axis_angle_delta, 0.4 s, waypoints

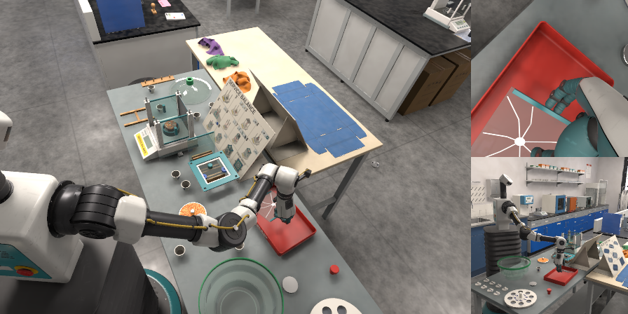R 318 -679 79, 41 28 -87, -71 -50 -50, 54, tips 15 16 124, 23 85 122, 6 85 123, -10 41 62, -22 40 56. Base. Camera -312 -470 1123, 64 -2 -76, 5 -100 6

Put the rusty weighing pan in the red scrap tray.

position: -2.7 -1.9 -4.6; rotation: -0.56 0.83 0.02 11.1; gripper: 4.8; thumb: 0.0 -0.1 0.0; index: 0.0 -0.7 0.3; middle: 0.0 -0.8 0.2; ring: 0.0 -0.1 0.3; little: 0.0 -0.1 0.4
base: 0.0 0.0 0.0
